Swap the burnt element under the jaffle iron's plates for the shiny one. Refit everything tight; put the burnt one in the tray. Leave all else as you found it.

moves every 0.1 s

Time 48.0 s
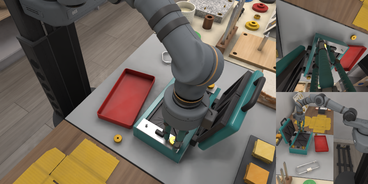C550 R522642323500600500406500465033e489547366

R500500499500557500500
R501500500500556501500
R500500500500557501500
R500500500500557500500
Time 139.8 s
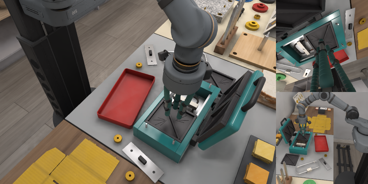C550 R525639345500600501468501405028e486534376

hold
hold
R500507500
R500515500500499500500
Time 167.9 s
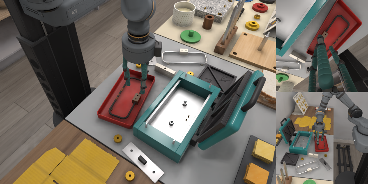C550 R499645383501600500443500418059e474518392

R532498536500471501500
R534501538500471500500
R534500538500472500500
R533500539501472500500
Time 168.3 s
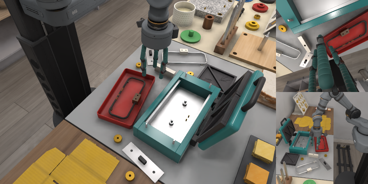C550 R514645399500600499483499401059e485519404

R533500538501472500500
R533500538500472500500
R533500538500472499500
R533500538501472499500e518509524
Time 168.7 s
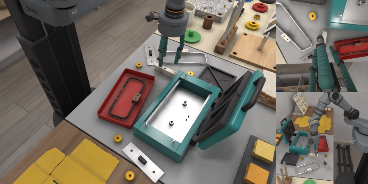C550 R529645416500600500526500403059e494522415

R533500537501472500500e517511523
R533500538500472500500
R533501538500472499500
R533502538500471499500
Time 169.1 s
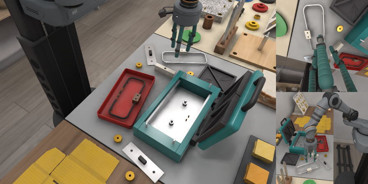C550 R543645432500600500564500423059e503527426

R527507530500473499500
R517515519501477499500
R508516509501484499500
R503509502500493499500
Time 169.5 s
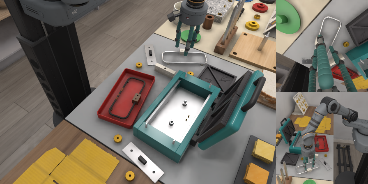C550 R550650440500600500584500446059e510533433

R501502500500498500500
hold
hold
hold
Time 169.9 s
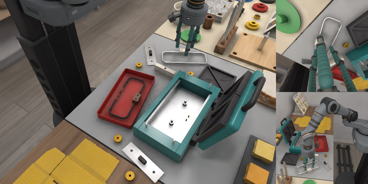C550 R550651439500600500584500446059e511534433

R500506501
R500512503
R501514502
R501512501
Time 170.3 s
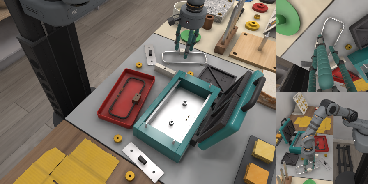C550 R551655440499600500584500446059e512537434

R500507500500501499500
hold
R499500500500500500500
R500500500500500500474
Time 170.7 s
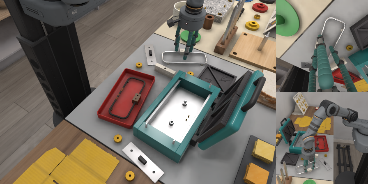C550 R550656440500600500584500446059e513538434

hold
hold
hold
hold
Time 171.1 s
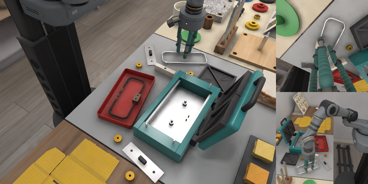C550 R550657440500600500584500445043e513538434

hold
hold
hold
hold
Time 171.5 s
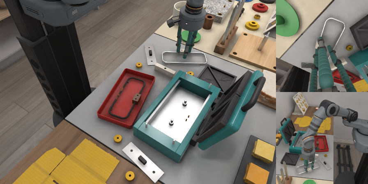C550 R550657440500600500584500445042e513538434

hold
R500486500
R500472500
R500458500
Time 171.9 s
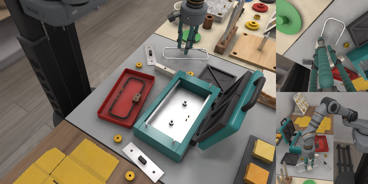C550 R550649440500600500584500445042e510534434

R499451498500501501500
R499454489500508501500
R497464476500517501500
R495480461500527500500
